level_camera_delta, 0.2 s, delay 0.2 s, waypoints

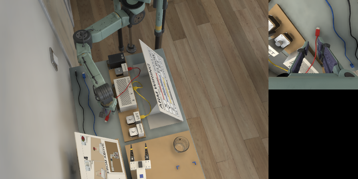R -165 1415 533, 1 100 0, -95 1 33, 27. Base. Camera 1504, -2 91 42, 100 2 0

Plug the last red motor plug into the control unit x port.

R490518496520507492500 B500500500
